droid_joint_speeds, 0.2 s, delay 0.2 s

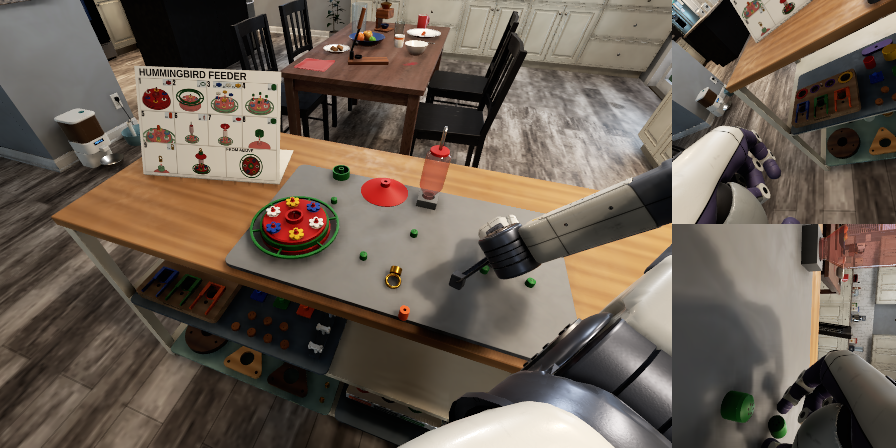R joints 2 110 -53 128 14 -70 81, 295 -609 27, -27 -65 -71, 93 -38 0, 14, tips 15 27 125, 15 67 126, 6 43 74, -10 41 66, -21 39 59. L joints 61 92 -76 126 72 -36 16, 450 341 76, 8 -4 -100, -90 42 -9, 23, tips 17 -20 106, 16 -73 108, 6 -44 74, -10 -40 66, -21 -39 59. Torso joints 651. Base. Head -33 44. Camera 119 -44 547, 61 -39 -69, -54 -84 0

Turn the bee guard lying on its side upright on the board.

[0.00, 0.00, 0.00, 0.00, 0.00, 0.00, 0.00, 1.00, 0.001, 0.017, -0.003, 0.002, -0.022, -0.003, 0.000, 0.000, 0.000, 0.000, 0.000, 0.000, 0.000, 0.000, 0.000, 0.00, 0.00, 0.00, 0.00, 0.00, 0.00, 0.00, 0.76, 0.000, 0.000, 0.000, 0.000, 0.000, 0.000, 0.000, 0.000, 0.000, 0.000, 0.000, 0.000, 0.000, 0.000, 0.000, 0.000, 0.000, 0.000, 0.00, 0.00, 0.00]
